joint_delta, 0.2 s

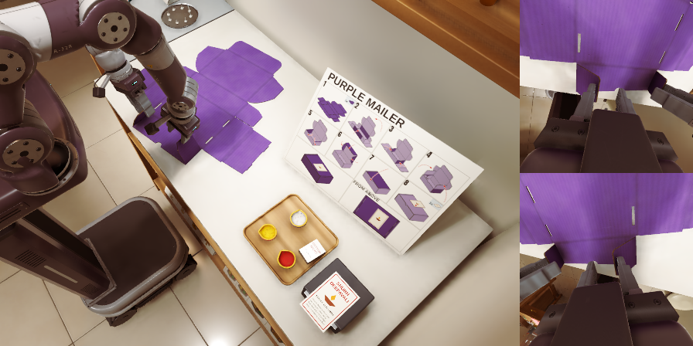R joints -2 22 64 80 46 25 -55, 362 -110 79, -8 30 -95, 22 -92 -31, 40. L joints -20 3 87 76 82 16 -46, 328 27 79, 8 -32 -94, 22 -92 33, 40. Torso joints 799. Base. Camera 167 -734 917, 30 39 -87, 78 -62 -1

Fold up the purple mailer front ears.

R492527501482551518459500 L490512526459561517452499 T498 B500500500
